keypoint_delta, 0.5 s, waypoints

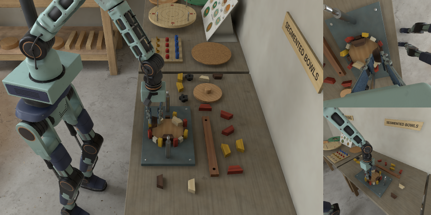R -33 937 913, 0 100 1, -100 0 0, 23. Base. Camera 1042, 0 69 72, 100 0 0

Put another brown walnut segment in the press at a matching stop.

R500504501490500499512500499
